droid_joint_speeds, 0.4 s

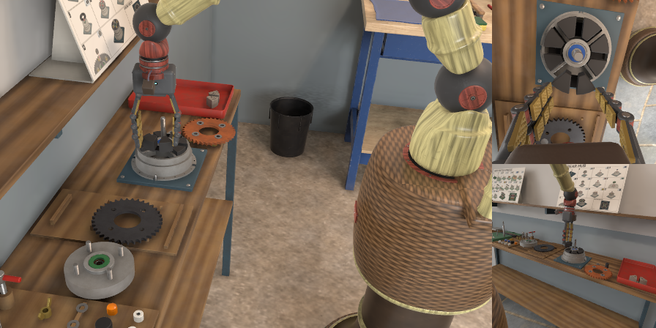R joints -1 29 27 70 3 54 80, 688 50 125, -1 2 -100, -99 -15 1, 72. Torso joints 246. Base. Camera 373 1166 800, 7 -84 -54, -99 -12 6

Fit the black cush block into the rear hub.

[0.02, 0.01, 0.00, 0.00, 0.00, -0.01, -0.02, 0.51, 0.000, 0.000, 0.000, 0.000]
